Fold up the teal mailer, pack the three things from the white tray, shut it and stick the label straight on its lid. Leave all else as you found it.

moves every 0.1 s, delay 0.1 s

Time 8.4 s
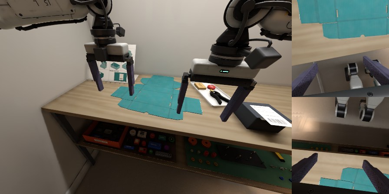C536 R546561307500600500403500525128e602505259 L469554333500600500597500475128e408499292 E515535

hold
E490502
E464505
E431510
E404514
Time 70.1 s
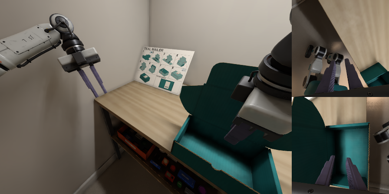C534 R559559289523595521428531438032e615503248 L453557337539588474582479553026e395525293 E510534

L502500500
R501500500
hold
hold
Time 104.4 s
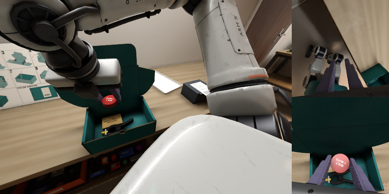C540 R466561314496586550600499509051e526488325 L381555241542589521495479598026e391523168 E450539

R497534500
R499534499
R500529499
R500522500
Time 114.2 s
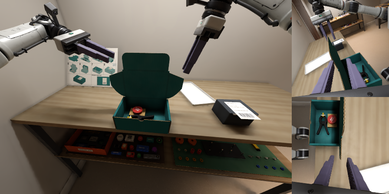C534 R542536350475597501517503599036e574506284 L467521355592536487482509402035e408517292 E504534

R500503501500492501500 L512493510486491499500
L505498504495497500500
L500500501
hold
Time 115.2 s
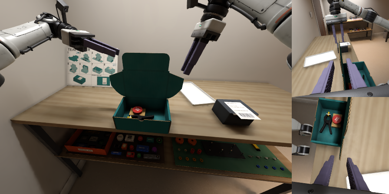C534 R542537350474597500510503599036e572506285 L470520358593534490490496401035e410517293 E504534

hold
R497511500499500500497 L511504499e497497498
R494522499499501500492 L522508498500501500493e496498496
R494526499500501500500 L525508497e496498497
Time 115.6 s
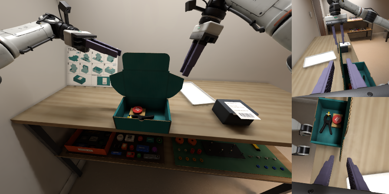C534 R541540350474597499510504599036e573507285 L473521358593535490490496401035e410516292 E504534

R495522499 L522507497
R496512500 L512504498
hold
R500500500
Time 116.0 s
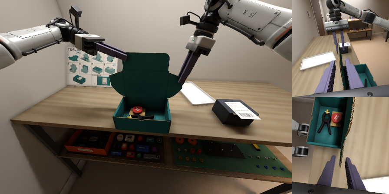C534 R539548350474597499511503599028e580512286 L481523357593534489490496401028e408516291 E504534

R500500499500500500472 L500500500500500500472
hold
hold
hold
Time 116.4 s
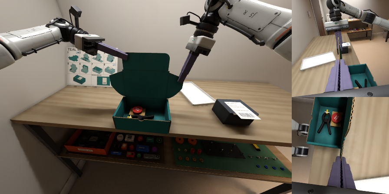C534 R539548350474597499511503599002e581512286 L481523357593534489490496401002e408516291 E504534

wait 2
R501500505503500500500 L500501501506500499500
R501501510507500499500 L500503501512500498500
R501501512509500499500 L500504502515500498500
R501501513509500499500e512497494 L500505502515500498500
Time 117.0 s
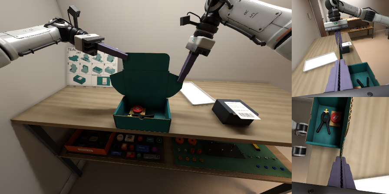C534 R539548352474597504510499599002e582512285 L481523357594534492490505401002e405516290 E504534

R501501513509500499500 L500506503515500498500
R501502513509500499500 L500506503515500498500
R501502513509500499500 L500507503515500498500
R502502513509500499500 L500507503515500498500
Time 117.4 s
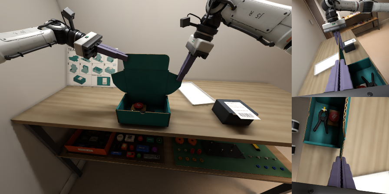C534 R539548357476596517510485598002e587512283 L481524358594533501490530405002e397517286 E504534

R502502512509500499500 L500507503515500498500
R502502511509501499500 L500507502516500498500
R501501507 L499509497523500498500
R500500503502500500500 L498511492532501497500
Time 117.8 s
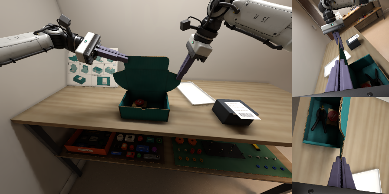C534 R540549362477593528510473596002e591512282 L481526358595529509492552415002e390521281 E504534

R499500501 L497513490535501496500
L498514491535500496500
L498515492535500497500e481526484
L498516494535500497500e486525487
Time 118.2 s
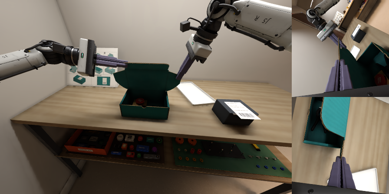C534 R540549362477593529510472596002e591512282 L481531353597516521496588453002e379533273 E504534

L499517497535500497500
L499517499535500497500
L499518501535500496500
L500517502535500496500
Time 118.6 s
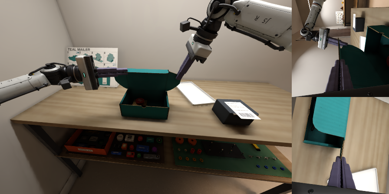C534 R540549362478593529510472596002e591512282 L480538352597498524501600505002e377546271 E504534

L500517505534499497500
L500514505530499497511
L500504502507499499500
L500494497483500502520
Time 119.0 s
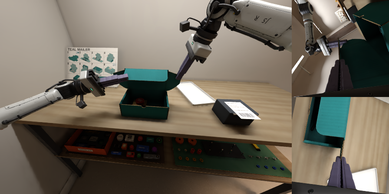C534 R540549362478593529510472596002e591512282 L480544353597484520505588547002e380556273 E504534

L500489496472500503500
L499488497473500503500
L499492498483500502500
hold
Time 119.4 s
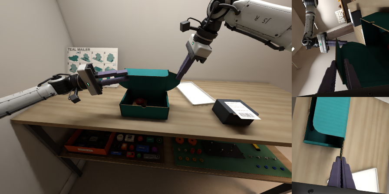C534 R540549362477593529510473596002e591512282 L480539352597496524501599513022e377547271 E504534

hold
hold
hold
hold
L500494500488500501506e499486500
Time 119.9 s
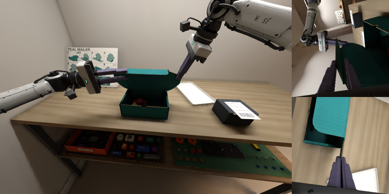C534 R540549362477593529510473596002e591512282 L480539352597496524501599511022e377546270 E504534

Re501499500 L498488499477500502510e499475499
L494486499476500503500
L488489499479500503500
L480491497485500502500
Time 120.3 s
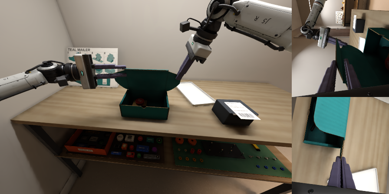C534 R540549362477593529510473596002e591512282 L478535351597507524498598481022e377539270 E504534

L475494495493501501500
L481497495505505505500
L490499497516509510500
L496500497524513514500
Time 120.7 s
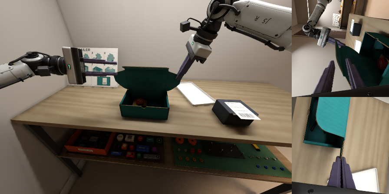C534 R540549362477593529510473596002e591512282 L469533349597515518488598483032e376535269 E504534

L495500498529516517500
L493500499531517518500
L493501500531516518500
L494500501531516518500e516482514
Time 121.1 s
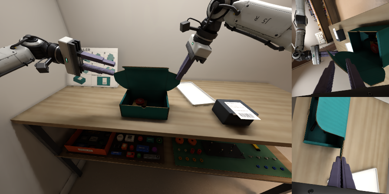C534 R540549362477593529510473596002e591512282 L466533349593536505464587533032e382530276 E504534

L495500503531517518500e517480512
L495500505530517519500
L494500507530517520500
L495500509529517520500
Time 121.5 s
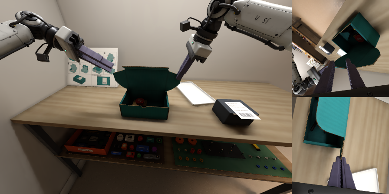C534 R540549362477593529510473596002e591512282 L464533351580560505459549577032e390521281 E504534

L496500511528517521500
L496501514527518523500
L495502516526518524500
L495506519523518525500
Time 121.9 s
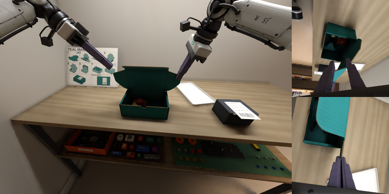C534 R540549362477593529510473596002e591512282 L462533356562578513472507596032e396515284 E504534

L494509523520519526500
L494513524515518525500
L494515522511515521500
L496510513506509513500
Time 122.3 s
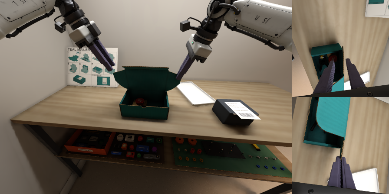C534 R540549362477593529510473596002e591512282 L459538367532592523507474596032e410509289 E504534

L498504504
hold
hold
L503510502
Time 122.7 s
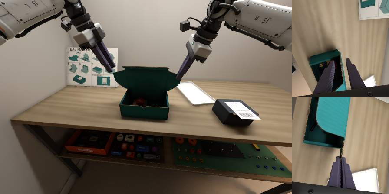C534 R540549362477593529510473596002e591512282 L458539368528593524510473596032e412508289 E504534

L506519504501499500494
L506522506e495506501
L506519505
L504511503
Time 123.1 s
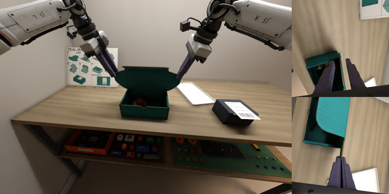C534 R540549362477593529510473596002e591512282 L460547370528593525509472595032e410511290 E504534

hold
hold
hold
L500500500500500500473
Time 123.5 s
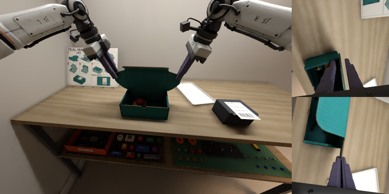C534 R540549362477593529510473596002e591512282 L461549370528593525509472595026e410512290 E504534

hold
hold
hold
hold
R499501497499512504500 L500501496498487496500
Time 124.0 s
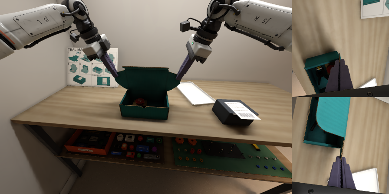C534 R540549362477593529510473596002e591512282 L461549370528593525510472595002e410512290 E504534

R497502493498525507500 L501502491495474493500
R495503491498530508500 L502502488495470492500
R494502490499530508500 L504501488496470492500
R492502490499531508500 L507501488497469492500
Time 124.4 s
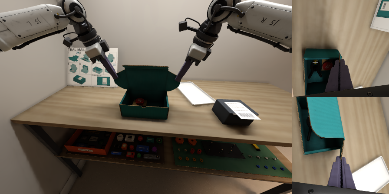C534 R539550359480592534546478586002e595512279 L462550366527592530472477593002e404512287 E504534

R490503490499531508500 L508502488498469492500
R489503490500531507500 L509502488498469492500e495490491
R488503491500531507500 L511502489498470492500e500488493
R487503493500530507500 L512501490499470492500
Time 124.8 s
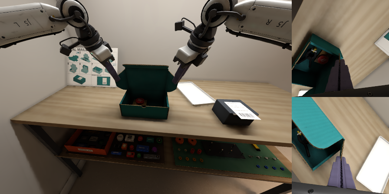C534 R534551354489589544586486550002e596507276 L465551361519589541426486566002e400507282 E504534

R486503494501530507500 L513502491499469492500
R485503495502530507500 L514502492500470491500
R484504495504530508500 L514503492502471491500
R485506494507528508500e483488500 L514505491505472491500
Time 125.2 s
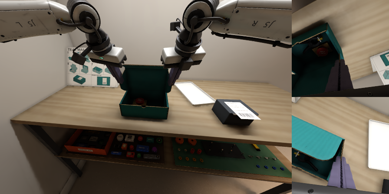C534 R528552352499587549599495511002e591504277 L470552358510587548405494530002e403504282 E504534

R486509493511524507500 L512508491510476491500
R492516489519514503500 L506515488518486492500
R497523486526504498500 L500522486525496496500e481502489
R500525486527498495500 L496524486527503499500e483508494
